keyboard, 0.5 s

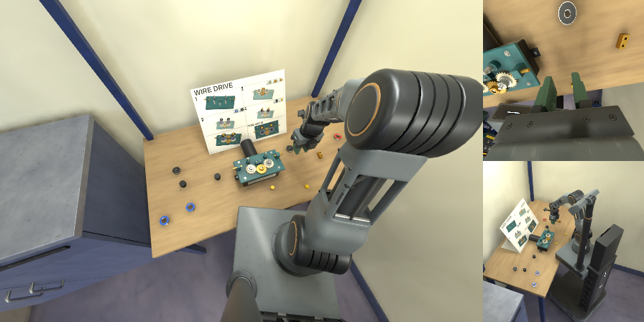R 241 577 399, 0 100 0, 96 0 27, 29. Base. Head 5 60. Camera 716, 0 86 51, 100 0 0

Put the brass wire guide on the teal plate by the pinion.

> d103 f38 w34 e3
